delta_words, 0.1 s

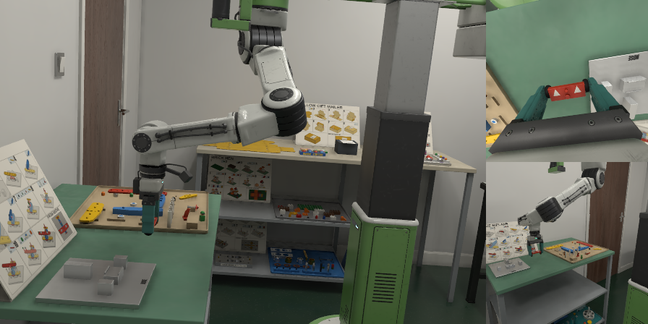R -205 430 1282, 0 100 0, 2 0 -100, 79. Base. Camera 528, 1 20 98, 100 -7 0

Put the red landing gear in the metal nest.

R left 19 up 2 near 63 tipaway 0 close 9 B500500500
